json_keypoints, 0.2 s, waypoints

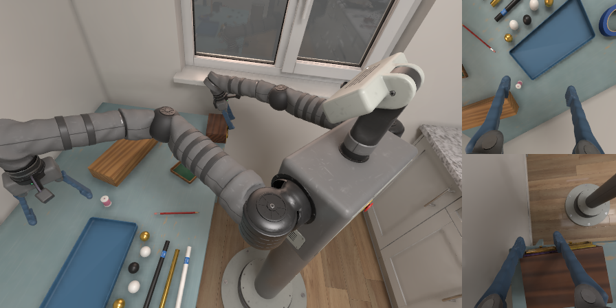R 650 -163 870, -25 -30 -92, -77 63 0, 65. L 441 615 1070, 0 0 -100, 0 100 0, 124. Camera -80 472 1678, 50 -45 -74, -61 -79 7
{"right": {"points": [680.1, -127.8, 980.2, 683.3, -190.3, 869.4, 617.6, -136.4, 869.7]}, "left": {"points": [440.9, 614.7, 1190.0, 441.0, 686.7, 1070.0, 440.9, 542.7, 1070.0]}}

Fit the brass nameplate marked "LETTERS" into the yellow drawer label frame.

{"right": {"points": [680.4, -126.9, 980.2, 676.1, -183.6, 869.5, 625.2, -141.7, 869.6]}, "left": {"points": [441.0, 614.9, 1189.9, 441.0, 686.9, 1069.9, 441.0, 542.9, 1069.9]}}
